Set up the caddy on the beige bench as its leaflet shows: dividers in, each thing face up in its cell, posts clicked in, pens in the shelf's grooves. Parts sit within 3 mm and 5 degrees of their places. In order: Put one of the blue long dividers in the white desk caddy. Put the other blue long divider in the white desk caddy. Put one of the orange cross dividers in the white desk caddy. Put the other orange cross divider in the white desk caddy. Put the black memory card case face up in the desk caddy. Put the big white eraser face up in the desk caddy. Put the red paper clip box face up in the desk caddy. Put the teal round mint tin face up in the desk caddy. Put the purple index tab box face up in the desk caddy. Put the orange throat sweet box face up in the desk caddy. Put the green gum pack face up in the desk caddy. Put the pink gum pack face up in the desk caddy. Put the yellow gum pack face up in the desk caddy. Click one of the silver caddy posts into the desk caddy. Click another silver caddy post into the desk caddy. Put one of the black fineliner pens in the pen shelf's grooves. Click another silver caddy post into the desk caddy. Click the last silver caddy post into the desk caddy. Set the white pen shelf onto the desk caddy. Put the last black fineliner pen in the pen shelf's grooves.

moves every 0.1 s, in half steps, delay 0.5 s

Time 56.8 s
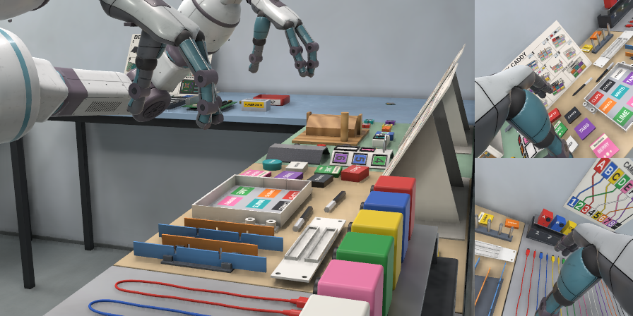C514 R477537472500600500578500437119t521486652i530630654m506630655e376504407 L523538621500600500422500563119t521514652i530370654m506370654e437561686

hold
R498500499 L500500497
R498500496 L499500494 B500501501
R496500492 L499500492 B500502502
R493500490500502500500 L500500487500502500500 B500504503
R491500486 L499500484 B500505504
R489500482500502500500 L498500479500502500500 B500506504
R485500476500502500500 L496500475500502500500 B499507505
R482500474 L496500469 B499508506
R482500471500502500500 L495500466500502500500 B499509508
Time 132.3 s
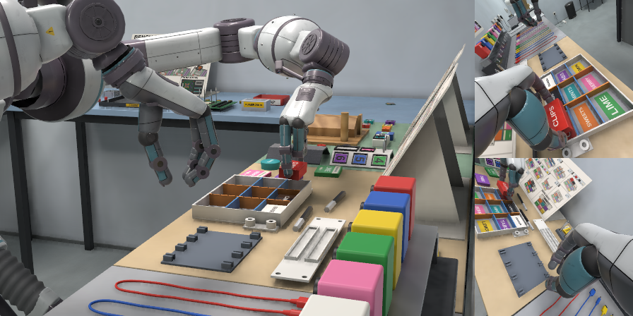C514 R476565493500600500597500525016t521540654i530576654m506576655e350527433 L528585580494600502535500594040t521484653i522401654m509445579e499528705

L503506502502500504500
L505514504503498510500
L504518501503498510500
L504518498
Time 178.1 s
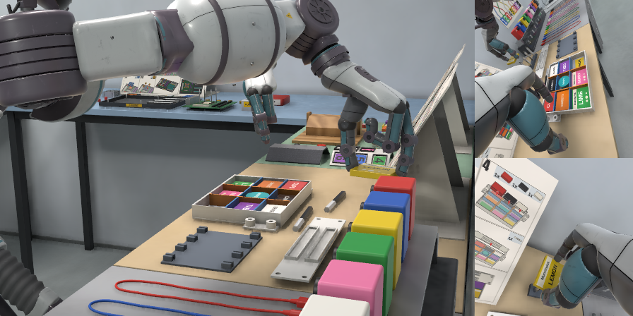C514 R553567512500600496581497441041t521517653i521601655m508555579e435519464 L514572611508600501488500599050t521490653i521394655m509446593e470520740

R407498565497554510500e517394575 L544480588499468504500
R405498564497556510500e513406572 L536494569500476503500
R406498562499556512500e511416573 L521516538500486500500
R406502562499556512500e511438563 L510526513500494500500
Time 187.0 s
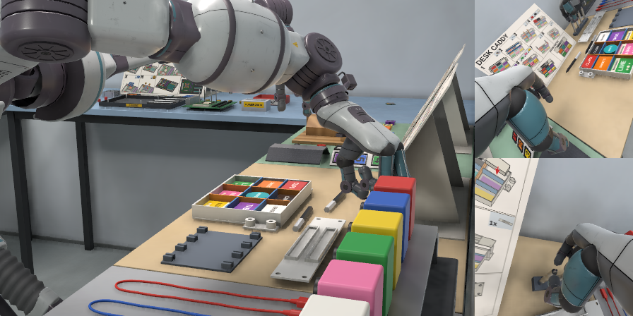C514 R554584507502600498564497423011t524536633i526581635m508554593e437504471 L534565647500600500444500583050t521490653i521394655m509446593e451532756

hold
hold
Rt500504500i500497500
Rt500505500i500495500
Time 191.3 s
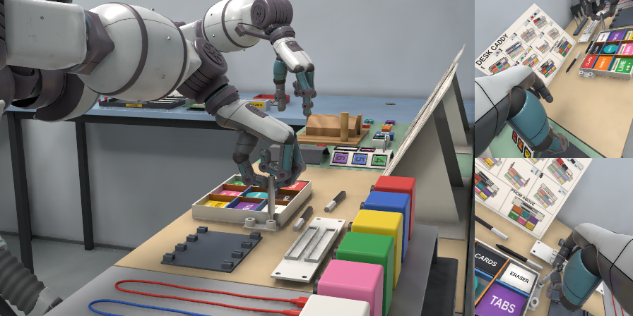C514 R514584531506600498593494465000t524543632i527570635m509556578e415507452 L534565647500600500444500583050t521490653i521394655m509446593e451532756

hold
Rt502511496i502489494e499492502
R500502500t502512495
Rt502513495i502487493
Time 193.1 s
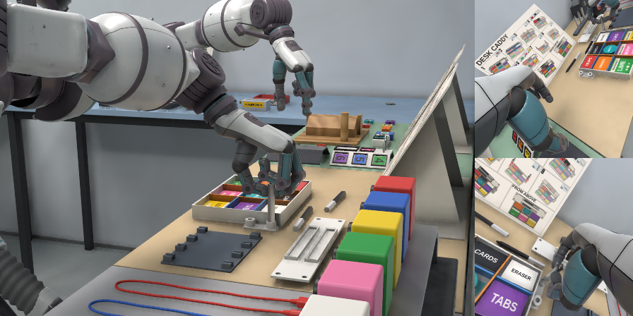C514 R514588531507600497593492465000t524543632i529570635m509556578e416509452 L533565647500600500444500583050t521490653i521394655m509446593e451532756

hold
hold
Rt501510495i500490494
Rt501503498i500497498
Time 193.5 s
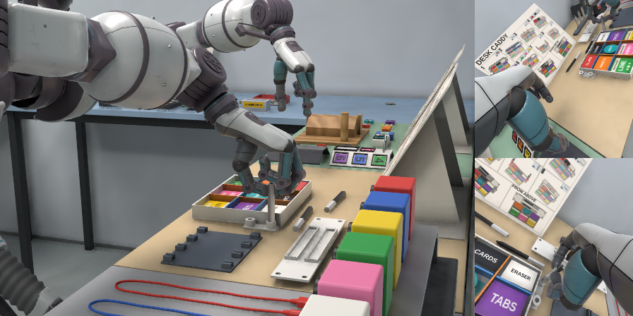C514 R514587531506600497593493465000t524543633i529570636m509556578e415509452 L534565647500600500444500583050t521490653i521394655m509446593e451532756

Rt500499500i501500500
Ri501501500
Rt500499500
Ri500501499
Rt500497499i500503499
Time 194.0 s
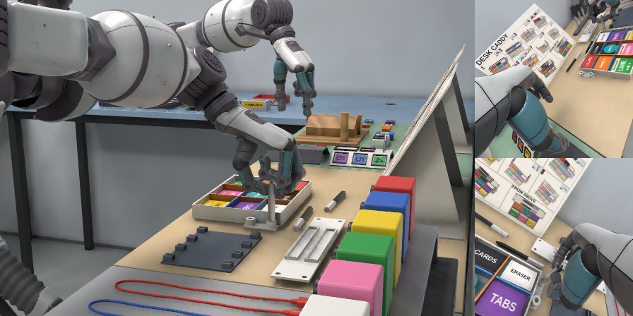C514 R514587531507600497593493465000t524543633i528570636m509556578e415509452 L534565647500600500444500583050t521490653i521394655m509446593e451532756

Rt501493499i499508499m500499504
Rt501491500i498510499m500498508
Rt500495500i497507500m500498509
Rt500500501m500499509
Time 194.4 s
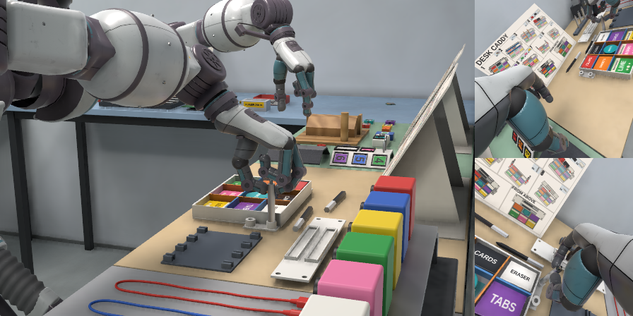C514 R514586531507600497593493465002t523541634i529572636m509556578e415508452 L534565647500600500444500583050t521490653i521394655m509446593e451532756

Rt500502500i499500500m500500507
R500498500e499492502
R500486500m500501502e496486502
R502468501e493480502
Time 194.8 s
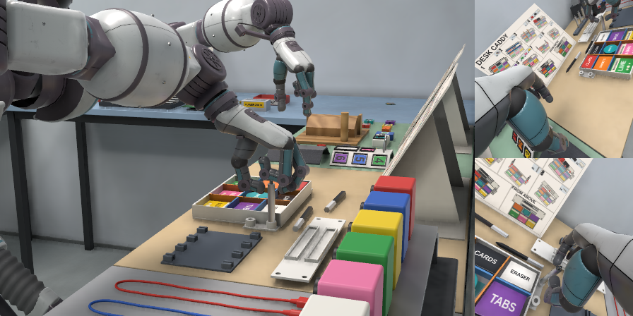C514 R514586531507600497593493465013t524534633i528581635m509554584e415508452 L534565647500600500444500583050t521490653i521394655m509446593e451532756

R500444500e488472503
R504422498e486468505
R515406486499506502500e491488498
R529408472500512503500
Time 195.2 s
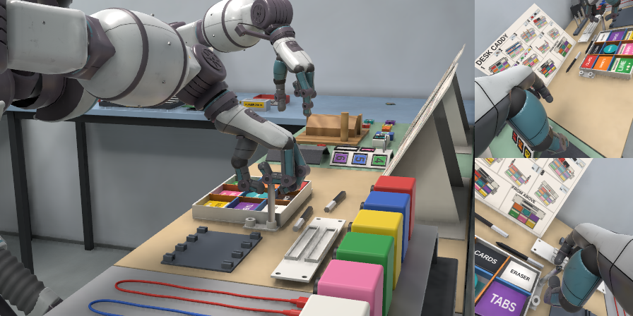C514 R514586531507600497593493465012t524535633i526582635m509554592e415508452 L534565647500600500444500583050t521490653i521394655m509446593e451532756

R550434450502522504500
R569456434502528501500
R578482426500532503500e530496520
R582496424500532503500e535496523
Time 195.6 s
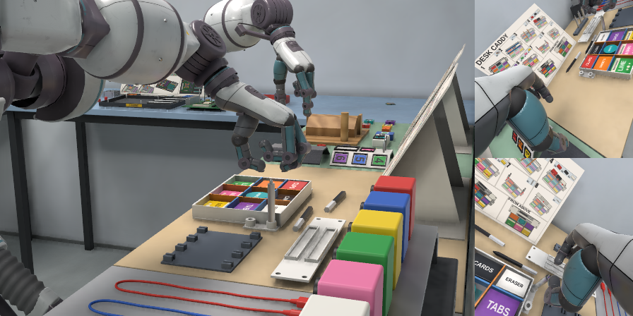C514 R514574531507600497593493465012t524535633i526582635m509554592e413503453 L534565647500600500444500583050t521490653i521394655m509446593e451532756

R582502424500534503500e540498527
R580508423500534500500e544506528
R575526426500532500500e544516525
R566550435500528500500e543526522
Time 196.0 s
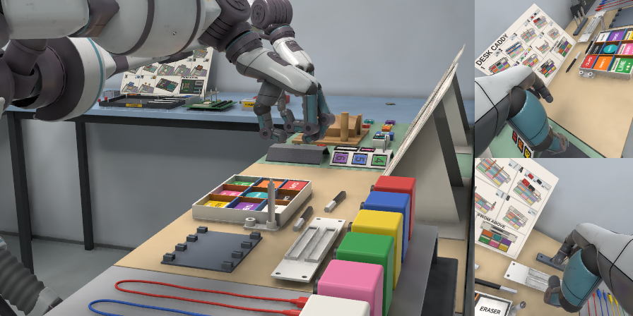C514 R525561520504600497587495450012t524535633i526582635m509554592e414502454 L534565647500600500444500583050t521490653i521394655m509446593e451532756

R546574455498520499500e535536513
R530580473497512498500e527536508
R513570490e516530502
R504546495
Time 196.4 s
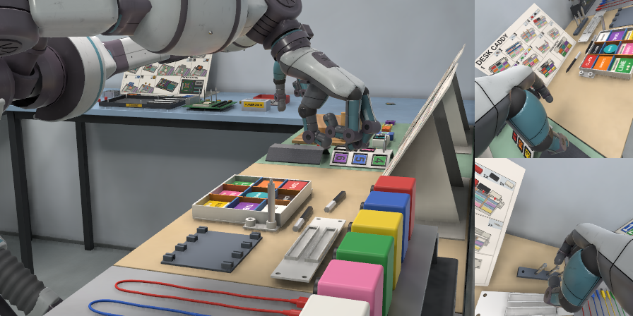C514 R541561505501600498573498432012t524535633i526582635m509554592e422502459 L534565647500600500444500583050t521490653i521394655m509446593e451532756

R498524499
R500508500
hold
hold
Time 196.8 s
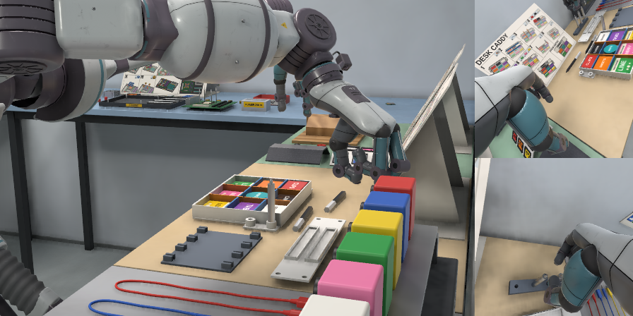C514 R549575496501600498564498423012t524535633i526582635m509554592e429508462 L534565647500600500444500583050t521490653i521394655m509446593e451532756

hold
R502510501
R500522503
R500532503
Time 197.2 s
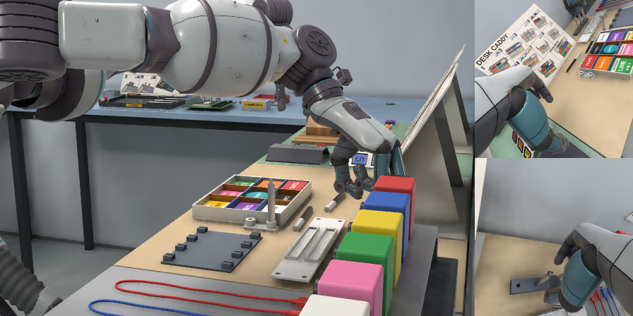C514 R549579496501600497564497423012t524535633i526582635m509554592e430511462 L534565647500600500444500583050t521490653i521394655m509446593e451532756

R502534501
R501530498
R500522500e502502501
Re500500500
R499502502
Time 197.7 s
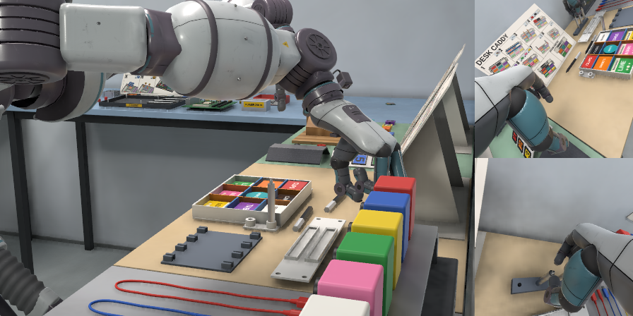C514 R549582497501600497564497423012t524535633i526582635m509554592e431512462 L534565647500600500444500583050t521490653i521394655m509446593e451532756

hold
hold
hold
Rt500502500i500497500
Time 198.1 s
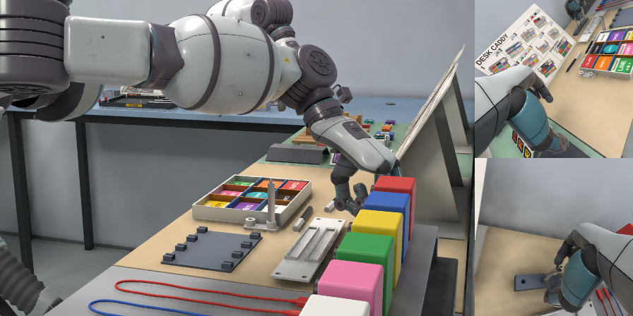C514 R550588496501600498564497423012t524535633i526582635m509554592e432515462 L534565647500600500444500583050t521490653i521394655m509446593e451532756

Rt500504500i500495500
hold
Rt500503500i500495500
Ri501495500
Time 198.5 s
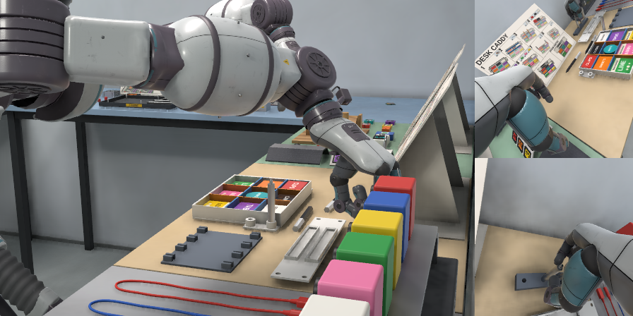C514 R549588497501600497564497423012t524535633i526582635m509554592e432515462 L534565647500600500444500583050t521490653i521394655m509446593e451532756

Rt500501500
Rt500502500i501495500
Rt500503500i500495500
Rt500504500
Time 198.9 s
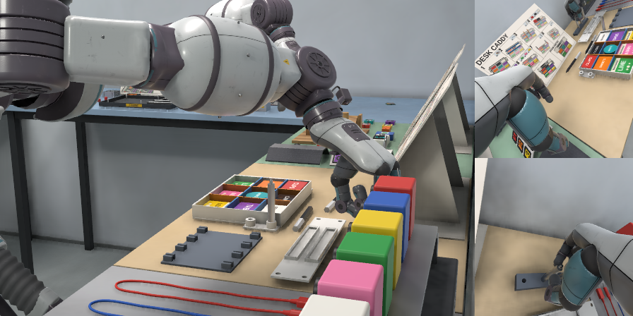C514 R549588497501600497564497423007t524539633i526577635m509554592e432515462 L534565647500600500444500583050t521490653i521394655m509446593e451532756

Rt500501499i500499499
Rt501504497i501497497m500500497
Rt501507496i501494496m500499496
R500494500
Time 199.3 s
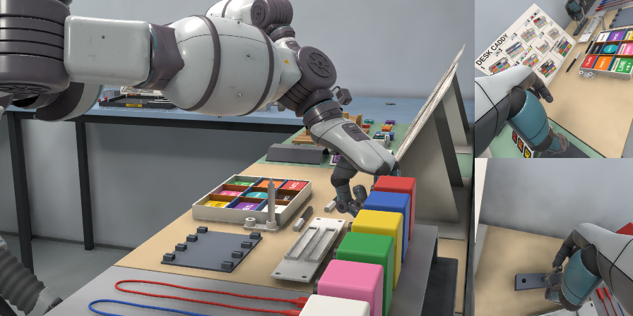C514 R549588497501600497564497423002t524540633i527572635m509554592e432515462 L534565647500600500444500583050t521490653i521394655m509446593e451532756

R500482500t501508497i501493497m500500496
R500468500m500500496
R500460500t501507498m500500496e493476502
R500442500m500500496
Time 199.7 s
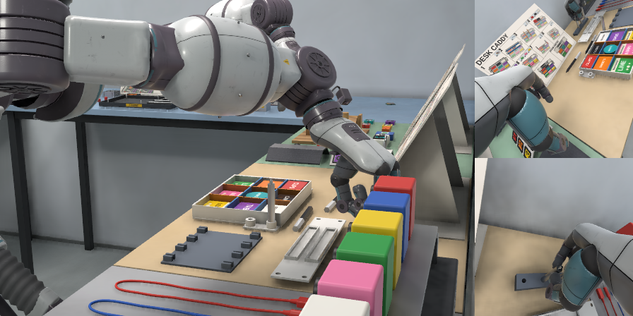C514 R549588497501600497564497423001t524541633i527571635m509555591e432515462 L534565647500600500444500583050t521490653i521394655m509446593e451532756

R502418501
R492400507i502492496m500500496e486458505
R478396519e484452505
R455414537m500501497e477454500
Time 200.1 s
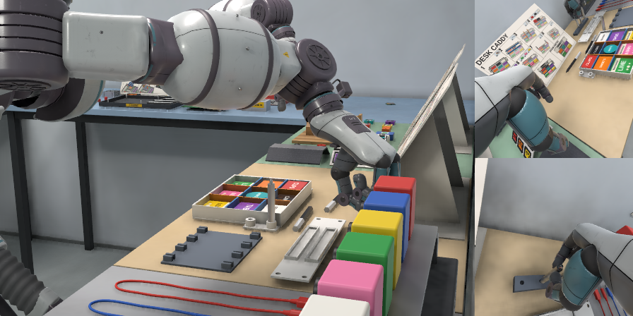C514 R549584497501600497564497423000t524543632i527570635m509554586e431514462 L534565647500600500444500583050t521490653i521394655m509446593e451532756

R434444555e472462494
R416478569502500501500e472472491
R411494576e476478492
R409500575e479480494
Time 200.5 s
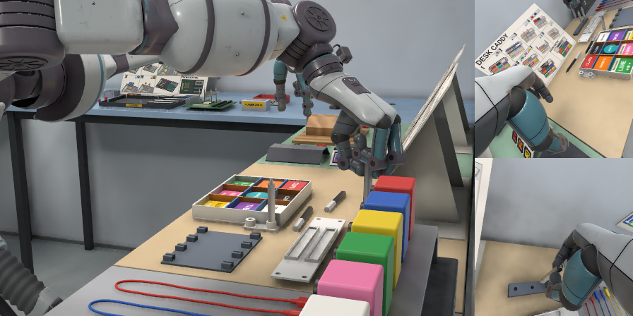C514 R549567497502600498564497423000t524543632i528570635m509554582e429507463 L534565647500600500444500583050t521490653i521394655m509446593e451532756

R408500576e486482499
R408504576e490486500
R410512577e498486506
R419534569e507496508
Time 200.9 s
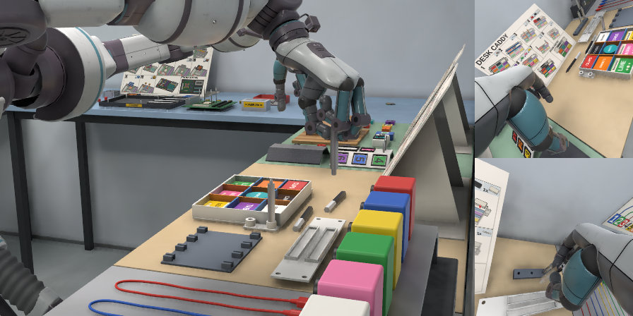C514 R535557509503600498564497423000t524543633i528570635m509555579e424499462 L534565647500600500444500583050t521490653i521394655m509446593e451532756

R431562559e517510508
R453586540e524526505
R473598522e526536502
R488592509e524540501
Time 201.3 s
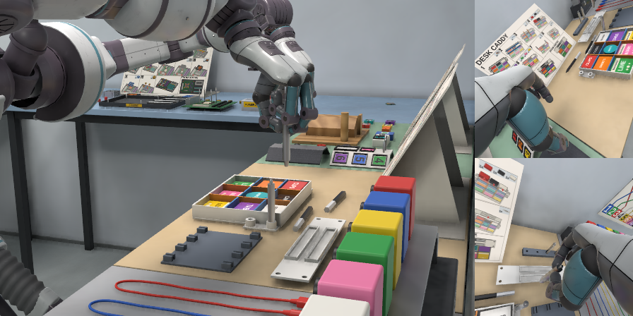C514 R517557524503600498564496423000t524543633i528570635m509555579e420495461 L534565647500600500444500583050t521490653i521394655m509446593e451532756

R498566503
R500538500
R500516500
hold
